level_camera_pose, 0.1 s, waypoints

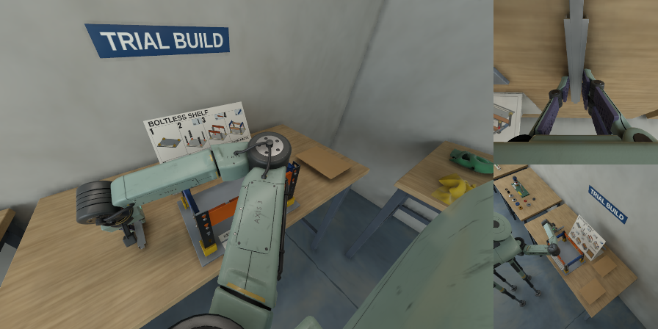R -364 482 311, -27 88 38, -82 0 -57, 22. Base. Head -33 38. Camera 510, 0 62 79, 100 0 0
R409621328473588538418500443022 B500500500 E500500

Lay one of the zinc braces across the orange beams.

R409619328474589538418500443000 E501500
